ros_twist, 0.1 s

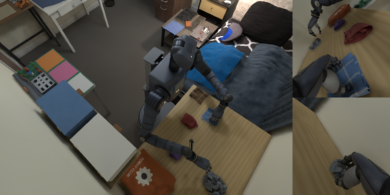R 570 -295 67, 40 -12 -91, 87 35 34, 34, tips 15 22 125, 21 71 126, 4 72 125, -13 72 121, -28 74 110. L 448 122 -3, 0 -1 -100, -8 100 -1, 60, tips 16 -9 124, 21 -84 126, 4 -84 125, -12 -85 122, -28 -87 110. Base. Camera 301 -566 1310, -29 33 -90, 79 62 -3

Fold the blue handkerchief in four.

right_twist: {linear: {x: 0.000, y: 0.000, z: 0.000}, angular: {x: 0.00, y: 0.00, z: 0.00}}
right_gripper: {position: 0.035}
right_thumb: {thumb_x: 0.000, thumb_y: 0.000, thumb_z: 0.000}
right_index: {index_x: 0.000, index_y: 0.000, index_z: 0.000}
right_middle: {middle_x: 0.000, middle_y: 0.000, middle_z: 0.000}
right_ring: {ring_x: 0.000, ring_y: 0.000, ring_z: 0.000}
right_little: {little_x: 0.000, little_y: 0.000, little_z: 0.000}
left_twist: {linear: {x: 0.046, y: -0.027, z: 0.000}, angular: {x: 0.00, y: 0.00, z: 0.00}}
left_gripper: {position: 0.060}
left_thumb: {thumb_x: 0.000, thumb_y: 0.000, thumb_z: 0.000}
left_index: {index_x: 0.000, index_y: 0.000, index_z: 0.000}
left_middle: {middle_x: 0.000, middle_y: 0.000, middle_z: 0.000}
left_ring: {ring_x: 0.000, ring_y: 0.000, ring_z: 0.000}
left_little: {little_x: 0.000, little_y: 0.000, little_z: 0.000}
cmd_vel: {linear: {x: 0.000, y: 0.000}, angular: {z: 0.00}}
